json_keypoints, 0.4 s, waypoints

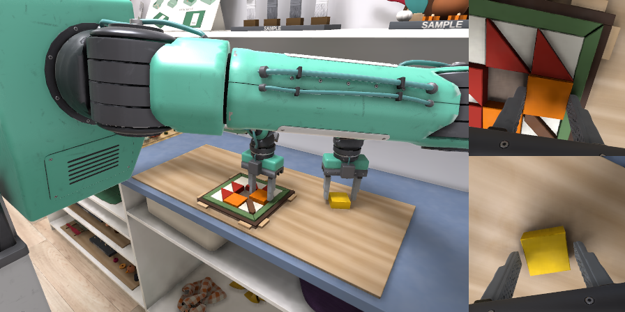R 601 -366 39, 0 0 -100, 52 -85 0, 65. L 473 -183 45, 0 1 -100, -1 -100 -1, 50. Base. Camera -138 -569 484, 72 57 -41, 61 -79 -2
{"right": {"points": [601.5, -366.6, 158.6, 579.4, -329.9, 38.7, 623.5, -402.6, 38.5]}, "left": {"points": [473.6, -183.5, 164.7, 473.1, -217.8, 44.4, 473.8, -147.8, 44.9]}, "base": [0.0, 0.0, 0.000]}

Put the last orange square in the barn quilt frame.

{"right": {"points": [601.5, -366.8, 158.6, 579.4, -330.0, 38.8, 623.6, -402.6, 38.4]}, "left": {"points": [473.4, -186.1, 158.2, 472.9, -215.6, 38.0, 473.6, -155.1, 38.4]}}
